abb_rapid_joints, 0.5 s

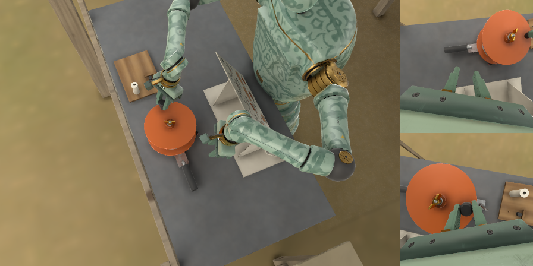R joints 103 7 -91 73 -127 90 17, 601 30 157, 33 14 -93, 41 -91 1, 26. L joints 128 62 -107 113 -111 90 3, 506 283 223, 32 -12 -94, -34 -94 0, 32. Torso joints 292. Base. Camera 695 584 1276, -15 -33 -93, -93 37 2
T_ROB_R: MoveAbsJ [103.3,7.0,-90.7,72.9,-127.4,90.3,16.9], vmax, fine, tool0;
T_ROB_R: g_MoveTo 26.4;
T_ROB_L: MoveAbsJ [127.7,62.3,-106.7,112.6,-111.1,90.2,3.2], vmax, fine, tool0;
T_ROB_L: g_MoveTo 32.0;
Set_torso [291.8];
Set_base [0.0,0.0,0.0];

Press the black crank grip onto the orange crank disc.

T_ROB_R: MoveAbsJ [102.5,6.5,-91.2,71.9,-127.2,90.0,16.5], vmax, fine, tool0;
T_ROB_R: g_MoveTo 0.0;
T_ROB_L: MoveAbsJ [127.7,62.1,-106.7,112.2,-111.0,90.3,3.0], vmax, fine, tool0;
Set_torso [290.8];
Set_base [0.1,-0.1,0.0];
